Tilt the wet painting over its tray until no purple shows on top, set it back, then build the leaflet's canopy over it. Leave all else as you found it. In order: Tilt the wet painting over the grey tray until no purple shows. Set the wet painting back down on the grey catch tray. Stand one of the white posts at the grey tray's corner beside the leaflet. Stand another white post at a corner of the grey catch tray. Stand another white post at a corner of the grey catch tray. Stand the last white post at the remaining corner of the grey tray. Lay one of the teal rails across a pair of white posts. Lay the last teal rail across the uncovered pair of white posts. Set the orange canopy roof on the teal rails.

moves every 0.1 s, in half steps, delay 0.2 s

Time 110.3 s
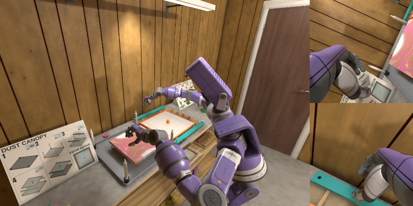C524 R481660596478598498430486570037t515521624i524573625m506573625r490541566e583617563 L468627417435574514531543415038t515480625i524427626m507427625r490460566e544624330

R521500517500504500500 B500500509
R514500511500504500500 B500500507
R509500505
hold
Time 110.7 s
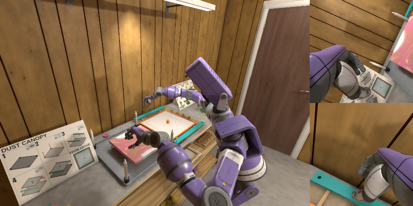C524 R481660596478597498429486569037t515521624i524573625m506573625r490541566e583615563 L468627412434574511534543416038t515480625i524427626m507427625r490460566e548624328

hold
hold
R500500500
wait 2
R511512519t500496500i500504500m500504500
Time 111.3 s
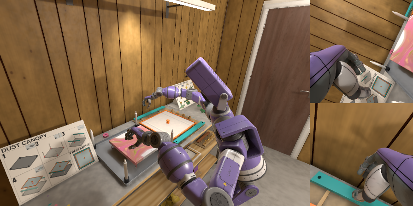C524 R481660596478598498430486569037t515521624i524573625m506573625r490541566e583615563 L468627412434574511534543416038t515480625i524427626m507427625r490460566e548624328

R521526541499500498500t500495500i500505500m500505500
R533538562496500497500
R539546572496500497500t500497500
R538552571496500497500
